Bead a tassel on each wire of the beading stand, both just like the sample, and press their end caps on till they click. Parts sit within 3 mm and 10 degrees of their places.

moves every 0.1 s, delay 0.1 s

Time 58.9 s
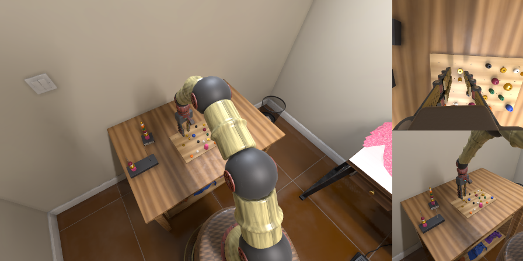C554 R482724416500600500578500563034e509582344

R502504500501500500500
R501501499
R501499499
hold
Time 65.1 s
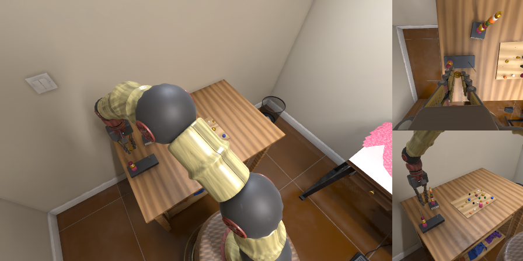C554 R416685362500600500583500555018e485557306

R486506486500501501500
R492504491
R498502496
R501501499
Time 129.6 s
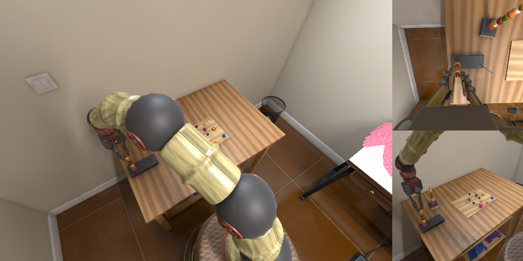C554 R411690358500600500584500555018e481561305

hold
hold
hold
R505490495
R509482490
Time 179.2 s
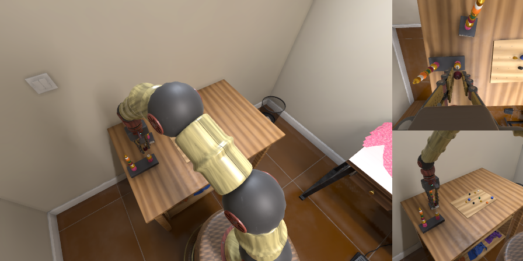C554 R432700371501600499584500554021e488564314

R501526499
R501517499
R501509499501500501512
R501503499
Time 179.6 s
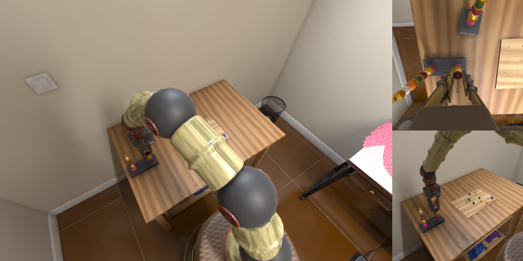C554 R432711371500600500584500554021e486568316

hold
hold
hold
hold
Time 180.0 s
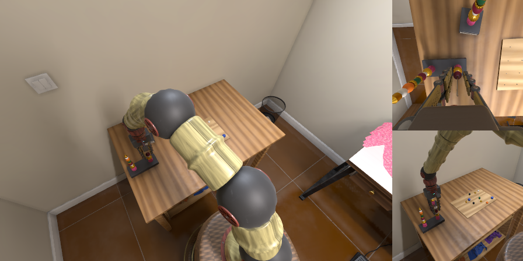C554 R432712371500600500584500554034e485569317

hold
hold
R497494506
R492489514
R487484526
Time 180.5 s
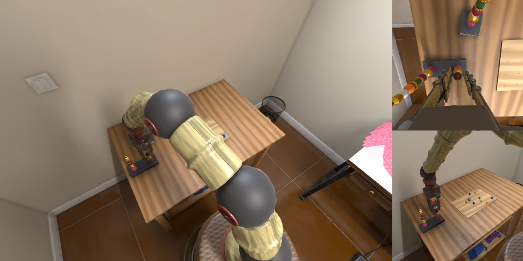C554 R430710374500600500584500554034e485569318

R488481535500499500500
R500483543500497500500
R515487546500495500500
R529493543500493500500
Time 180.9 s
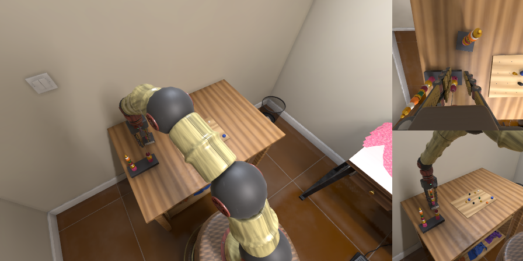C554 R428704389500600500582500557034e485572323

R537497539501491501500
R543502535501491501500
R546505532501490500500
R547506529501490500500
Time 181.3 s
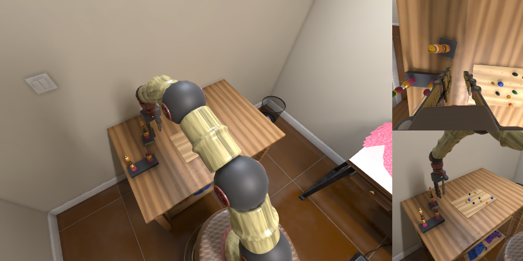C554 R443704405499600500575501566034e492575331

R547506528501489500500
R548507526501489500500
R549509525500489499500
R550510524500489499500
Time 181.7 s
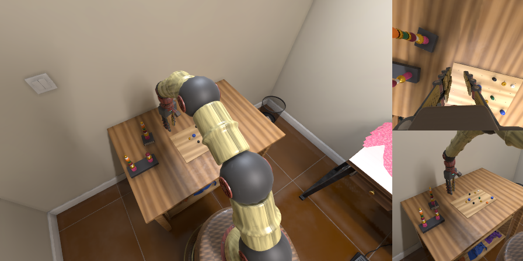C554 R465709418499600499562501579034e503578340

R550511524501489500500
R550511523501490500500
R550511521501490500500
R549513520501490500500
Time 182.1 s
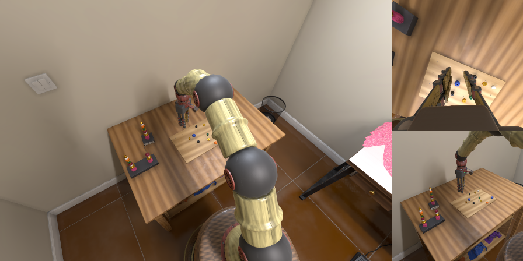C554 R486714428499600500549501587034e513582347

R549514520501491499500
R547515518500493499500
R543516516500494500500
R535516512501495500500
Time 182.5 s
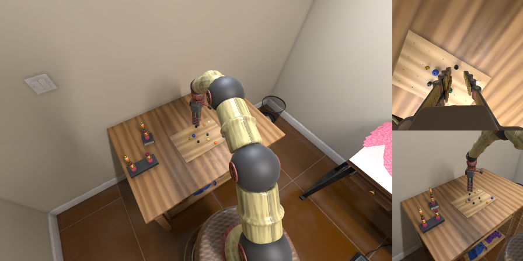C554 R503720435500600499539501592034e520587351

R526515509
R515512504501499499500
R506509501
R501505499
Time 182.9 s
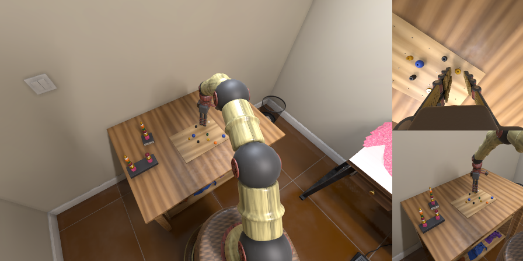C554 R512727438500600500536500593034e525593355

hold
hold
hold
hold
R501499500
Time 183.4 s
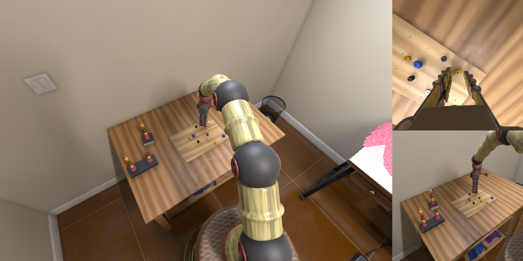C554 R512728438500600500536500593034e525594355

R500501500
R500502499
R500503499
R501504499
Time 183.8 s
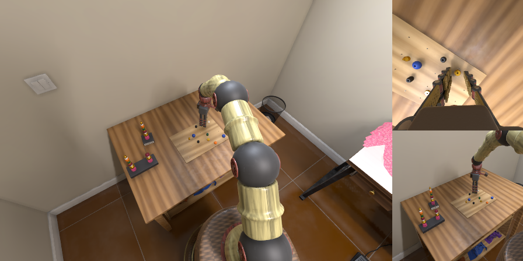C554 R512729439500600500536500593034e525595356

R501505499
R501504499
R501504499
R501503499
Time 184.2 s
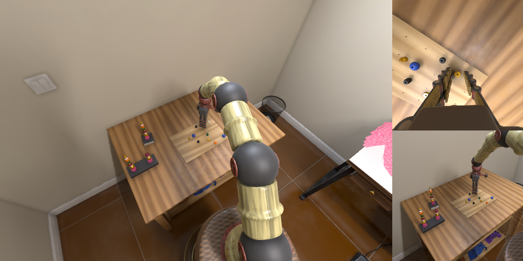C554 R512732439500600500536500593034e525597356

R501503499
R501502499
R501502499
R501498499
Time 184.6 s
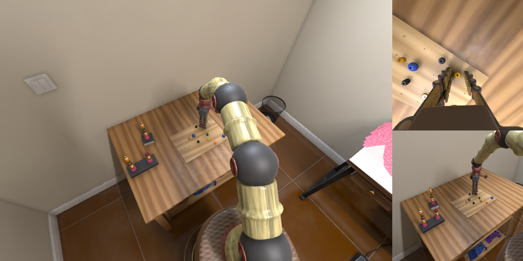C554 R512733439500600500536500593034e525598357

hold
hold
hold
hold
hold
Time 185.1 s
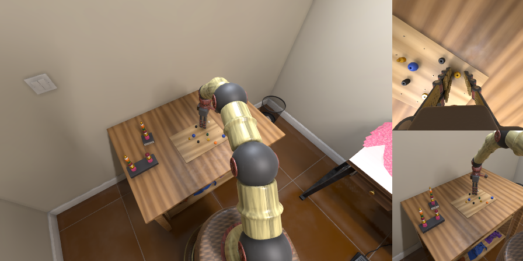C554 R512733439500600500536500593034e525598357

R501498499500500500478
hold
hold
hold
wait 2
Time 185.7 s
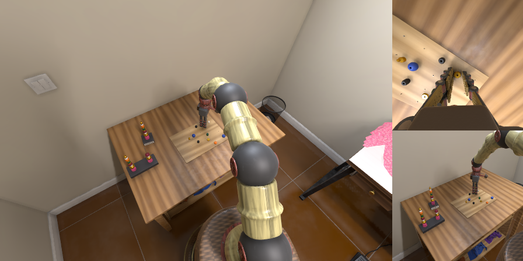C554 R512733439500600500536500593020e525598357

hold
hold
hold
R501498499500500501490
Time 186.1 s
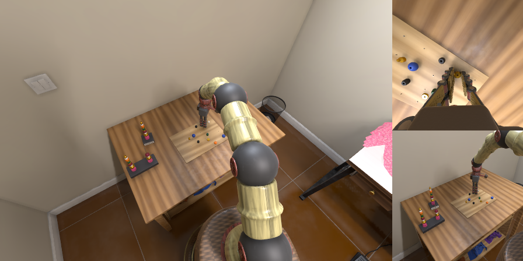C554 R512733439500600500536500593018e525598357

hold
hold
hold
hold
hold
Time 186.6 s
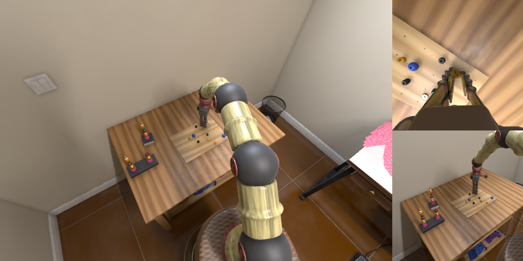C554 R512733439499600500536500593018e525598357

hold
hold
hold
R500489498
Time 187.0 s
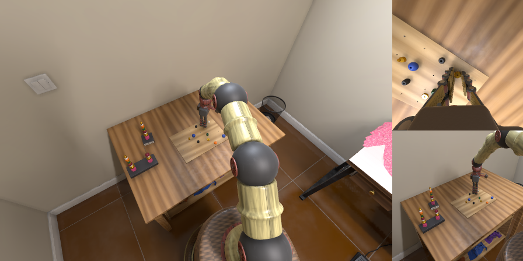C554 R512733439500600500536500593018e525598357

R499478497
R490466491500501500500
R480462481500503500500
R471462473500505499500
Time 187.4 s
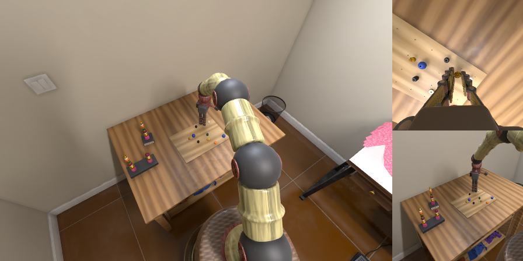C554 R509724436499600500537500593018e525591354

R465465469499507500500
R462469468499509500500
R461473467499510500500
R461475465499510500500
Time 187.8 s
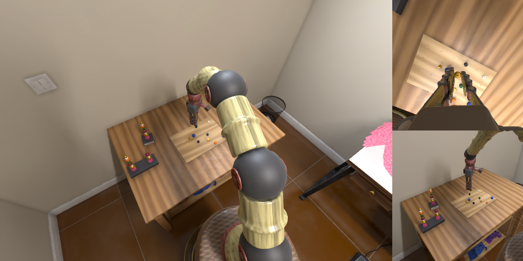C554 R494710424500600501547499588018e518577344

R461475465499511501500
R460476464499512501500
R459477464499512501500
R459479464499511500500
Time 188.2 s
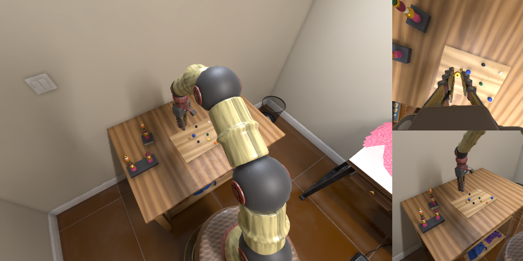C554 R475699408500600501562499578018e509565331

R459480464499511500500
R459481464499511500500
R459482463499511501500
R459483463500510501500
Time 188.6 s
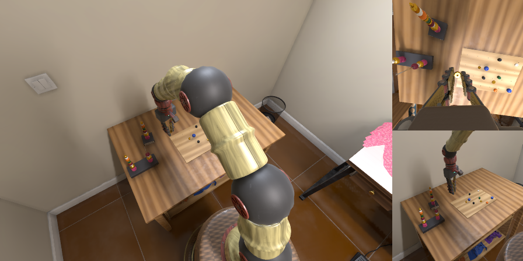C554 R458692393500600501574499567018e503559321

R459485463500510501500
R459487464499509501500
R461489466499507501500
R467493471499505500500
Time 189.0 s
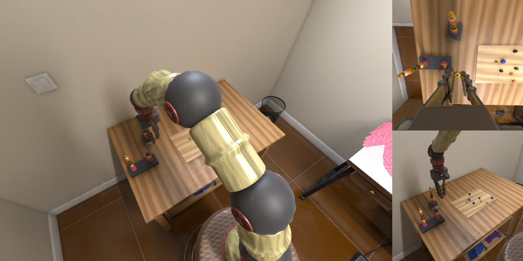C554 R441687379500600501582500557018e496555313

R475497477499504500500
R484501485
R491502491
R497502495
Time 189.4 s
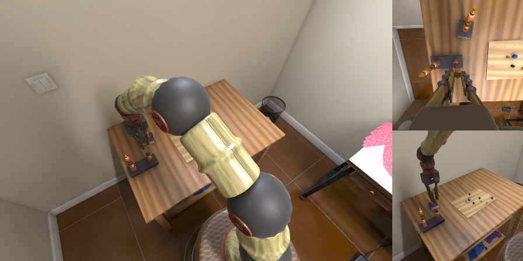C554 R433688372501600500584500554018e492556310

R500501498
R501500499
hold
hold
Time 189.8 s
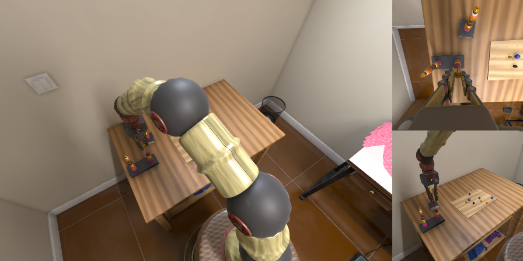C554 R432688371500600500584500555018e492557310

hold
R501499499
R501500499
R501502499
R502503499
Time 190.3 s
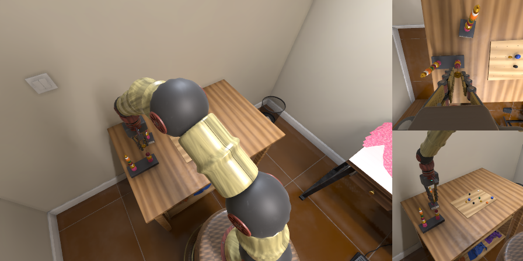C554 R432689371500600500584500555018e492557310

R502504499
R501504499
R501504499
R501502499
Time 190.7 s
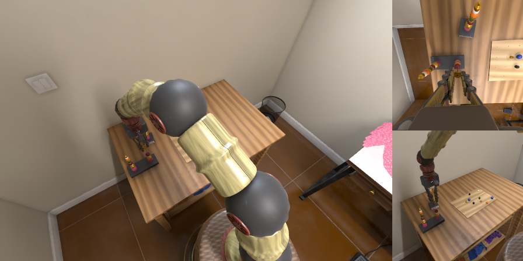C554 R432691371500600500584500555018e491558311

hold
hold
R501504499
R501512500
R501521500
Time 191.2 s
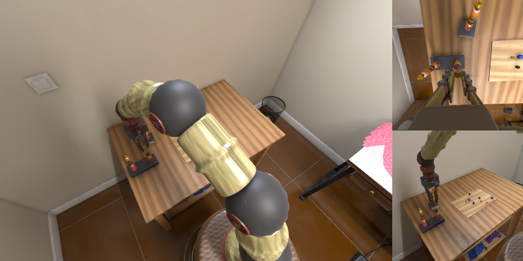C554 R432694371500600500584500555018e490560312

R501525500
R501525499
R501519499
R501512499
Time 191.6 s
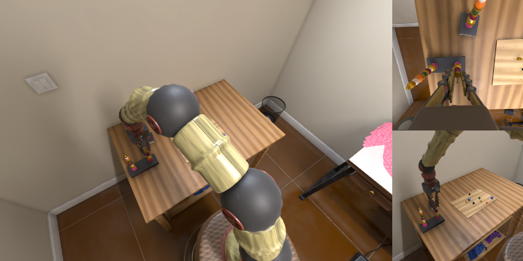C554 R432704371500600499584500555018e487565315

R502507499501500501513
R501502499
hold
hold
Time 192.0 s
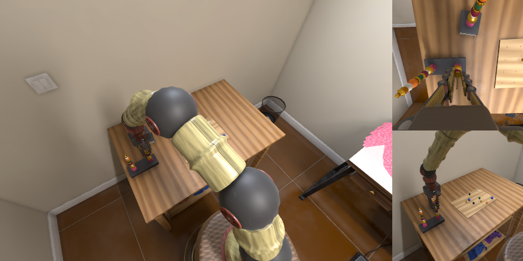C554 R432708371500600500584500555018e487566315

hold
hold
hold
hold
R497494506
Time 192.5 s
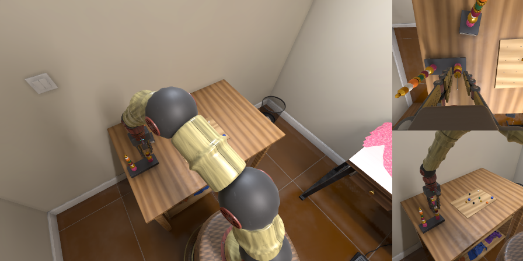C554 R432708371500600500584500555031e487566315

R492490514
R488485522
R490484525
R503483524500502500500
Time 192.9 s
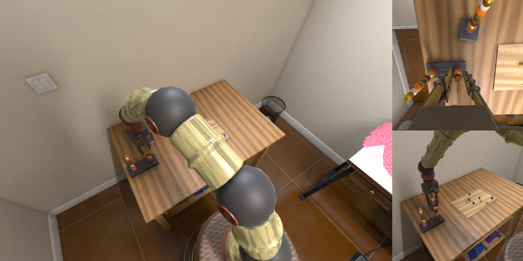C554 R428704378500600500584500555031e485568319

R521487519500505500500
R539493513500508500500
R550498509501511500500
R555503507501514500500
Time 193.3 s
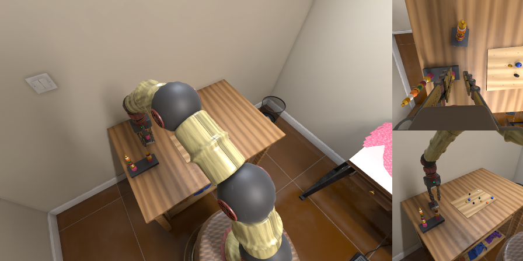C554 R438700385500600500588500547031e493565321

R556505506500516500500
R556507507500517500500
R555509509500517499500
R554510511500518499500
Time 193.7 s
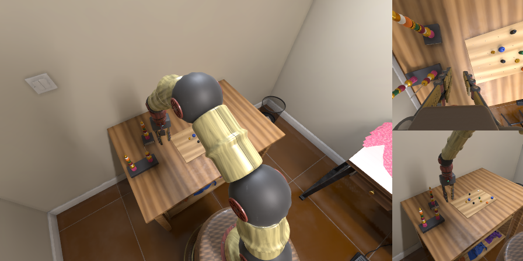C554 R461703389499600500597501526031e504562323

R554511513500518499500
R553512515500518500500
R552512518500518500500
R551514520500518499500
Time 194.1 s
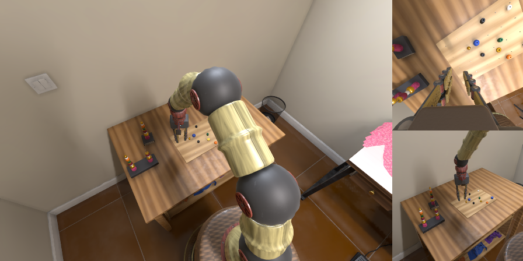C554 R483709395499600500600501500031e513563329

R549515522501518499500
R546516525501517499500
R544516528500515499500
R540517530500513499500
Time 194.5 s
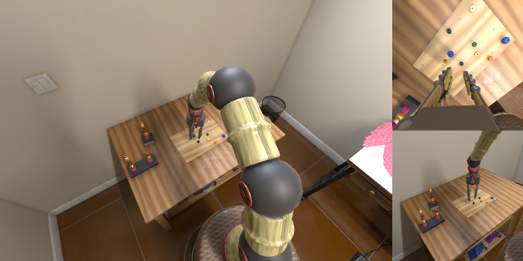C554 R500715403499600500597501477031e520567335

R535518529501511500500
R527517525501508500500
R519515520501505500500
R510512511
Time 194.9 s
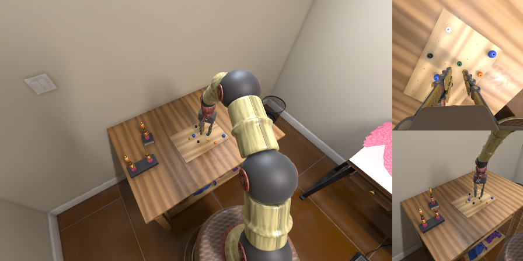C554 R515724416499600499592500460031e528579345

R504510503
R500505500501500499500
R499501499
hold
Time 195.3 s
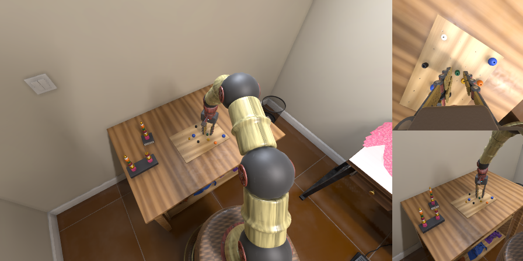C554 R517728418500600500591500459031e528581347

hold
hold
hold
R501500499
R501502498
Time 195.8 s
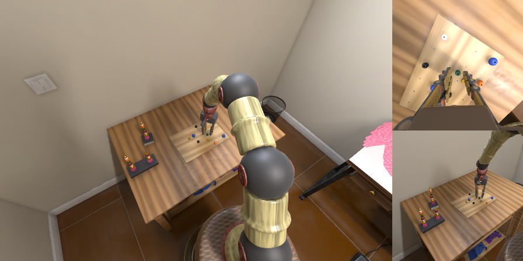C554 R517728418500600500591500460031e528581347

R501504498
R501504499
R501504500
R501504499
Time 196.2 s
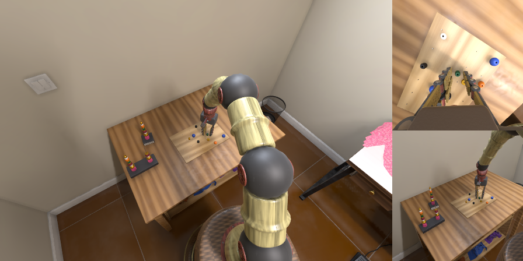C554 R517730418500600500591500460031e528582348

R501504499
R500502499
R500500499
R501499499
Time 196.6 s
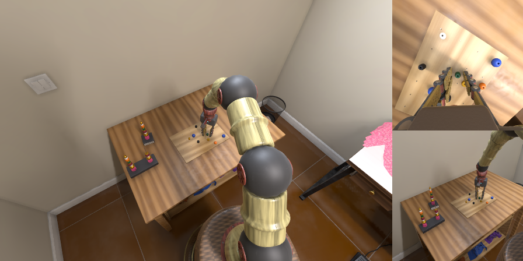C554 R516732418500600500591500460031e528584348

R501499499500500500478
hold
hold
hold
R501498499
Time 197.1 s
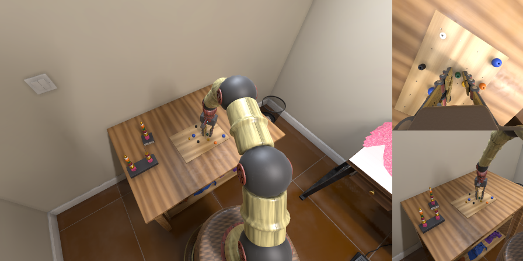C554 R516732418500600500591500460024e527584348

hold
hold
hold
hold
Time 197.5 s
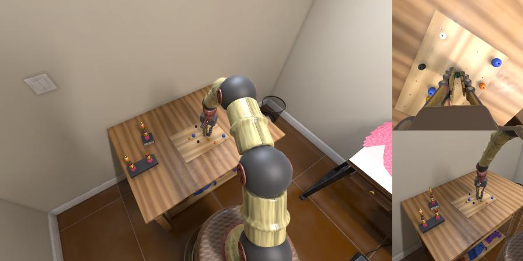C554 R517732418500600500591500460014e527584348

hold
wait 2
R500490498
R497480497
R487469492500497500500
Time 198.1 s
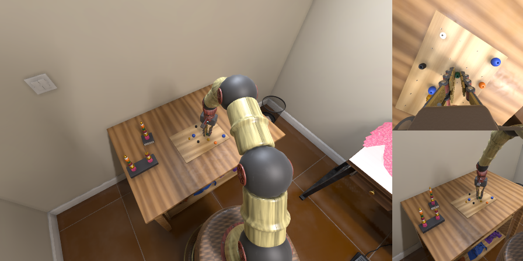C554 R516730418500600500591500460014e527583348

R477465486500494500500
R468464481500490500500
R463466478500488500500
R461469477499486501500
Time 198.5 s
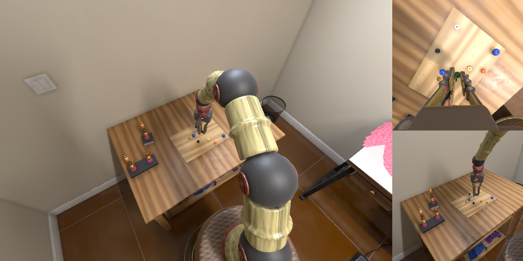C554 R506717412500600501595500469014e523573341

R460472477499485501500
R459474476499483501500
R458474475499482500500
R458475475499482500500
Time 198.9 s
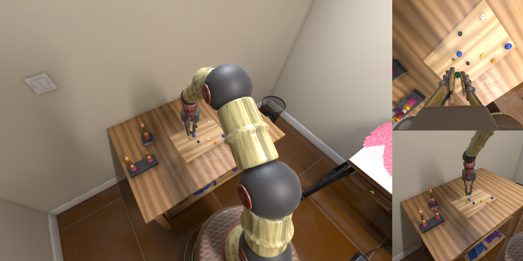C554 R489705403500600501600500492014e516564331

R458477475500482501500
R457478474500482501500
R457479474499482501500
R456479475499483500500
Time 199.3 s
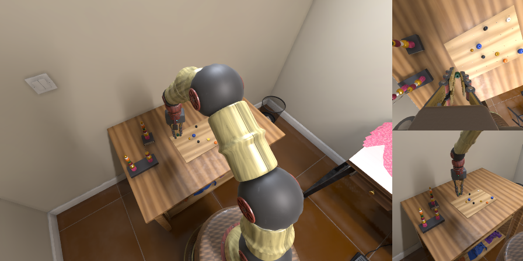C554 R468695391500600501598500521014e507557321

R456481475499483500500
R455482475500484501500
R456484474500485501500
R458486474500487501500
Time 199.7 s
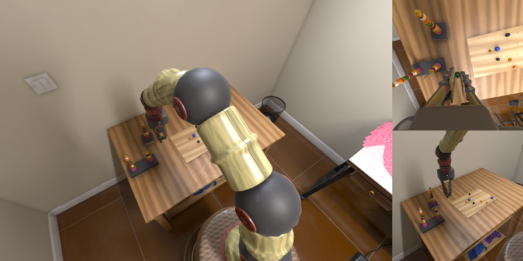C554 R449688381500600501590499543014e500554314

R461489476499489501500
R468494480499492501500
R475498485500495501500
R484501490
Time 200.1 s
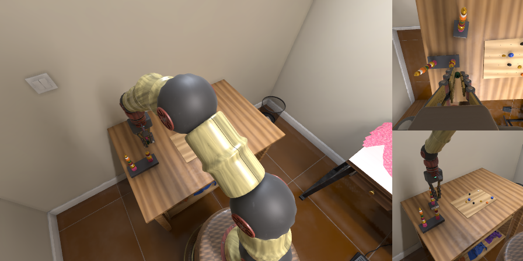C554 R436686373500600500584500554014e496554311

R491502493
R497502496
R500501498
hold
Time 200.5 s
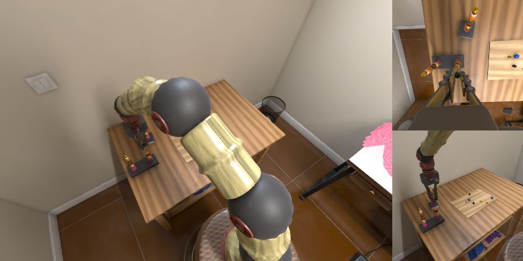C554 R432687371500600500584500554014e493555309

R501499499
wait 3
R501499500
R501500500
R501502499
